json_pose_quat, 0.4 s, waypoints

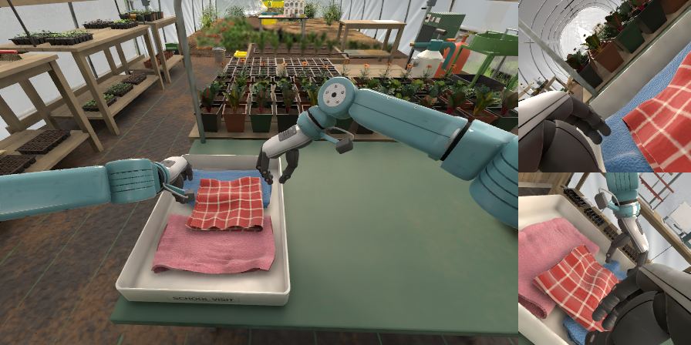R 604 -41 97, 0 4 -100, 4 100 4, 13, tips 15 33 124, 21 61 126, 4 61 125. L 628 196 43, 25 0 -97, -97 0 -25, 54, tips 15 -12 125, 21 -81 125, 4 -81 126. Base. Head 0 40. Camera 206 0 450, 77 0 -64, 0 -100 0
{"right": {"position": [0.604, -0.041, 0.097], "rotation": [0.002, -0.018, -1.000, -0.021], "gripper": 0.013, "thumb": [0.015, 0.033, 0.124], "index": [0.021, 0.061, 0.126], "middle": [0.004, 0.061, 0.125]}, "left": {"position": [0.628, 0.196, 0.043], "rotation": [0.091, -0.701, 0.701, -0.091], "gripper": 0.054, "thumb": [0.015, -0.012, 0.125], "index": [0.021, -0.081, 0.125], "middle": [0.004, -0.081, 0.126]}, "base": [0.000, 0.000, 0.000], "head": [0.000, 0.699]}

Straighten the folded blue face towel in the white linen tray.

{"right": {"index": [0.021, 0.060, 0.125]}, "left": {"position": [0.632, 0.196, 0.046], "rotation": [0.088, -0.702, 0.702, -0.088], "gripper": 0.055, "index": [0.021, -0.082, 0.125], "middle": [0.004, -0.082, 0.126]}}
